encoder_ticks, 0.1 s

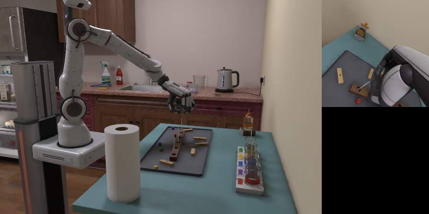R joints -48 1 121 -62 41 69, 489 350 130, 9 1 -100, 99 10 9, 5, tips 24 48 154, 25 86 156, 9 62 105, -14 57 94, -31 55 84. Torso joints 484. Base. Camera 938 -971 486, -39 89 -22, 92 40 0
1498,2064,3423,1344,2515,2834,5,24,48,154,25,86,156,9,62,105,-14,57,94,-31,55,84,484,0,0,2048

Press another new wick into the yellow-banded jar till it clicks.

1494,2090,3436,1305,2491,2899,5,25,47,154,25,86,156,9,62,105,-14,58,93,-30,55,85,484,0,0,2048
